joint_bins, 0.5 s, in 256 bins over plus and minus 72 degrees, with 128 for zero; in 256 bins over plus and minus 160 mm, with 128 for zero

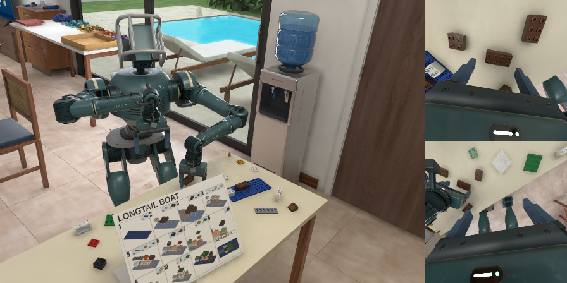R joints 105 29 -86 104 106 -98 76, 409 -78 269, 0 0 -100, 0 -100 0, 110. L joints 78 29 -92 99 79 -85 32, 442 89 60, 0 1 -100, -62 -78 -1, 86. Torso joints 323. Base. Camera 1630 -479 967, -78 43 -46, 45 89 6

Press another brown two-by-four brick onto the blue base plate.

128 128 128 128 128 128 128 255 126 126 128 127 126 129 133 198 128 128 128 128
